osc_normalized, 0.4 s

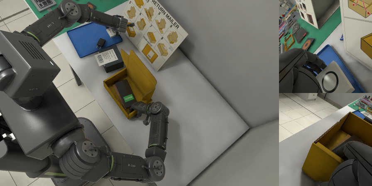R 396 -116 775, -28 -3 -96, -12 99 0, 17, tips 13 24 105, 17 54 106, 3 54 105, -11 55 102, -23 56 92. L 605 366 811, 0 1 -100, -16 -99 -1, 55, tips 13 -6 105, 18 -73 105, 3 -73 105, -11 -73 102, -23 -70 92. Base. Camera 121 -323 1934, 30 23 -93, 79 -60 11

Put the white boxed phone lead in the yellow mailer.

[0.000, 0.000, 0.000, 0.000, 0.000, 0.000, 0.57, 0.000, 0.000, 0.000, 0.000, 0.000, 0.000, 0.000, 0.000, 0.000, 0.000, 0.000, 0.000, 0.000, 0.000, 0.000, -0.180, -0.249, 0.294, 0.001, 0.002, -0.391, 0.01, 0.000, 0.000, 0.000, 0.000, 0.000, 0.000, 0.000, 0.000, 0.000, 0.000, 0.000, 0.000, 0.000, 0.000, 0.000, 0.000, 0.000, 0.000]
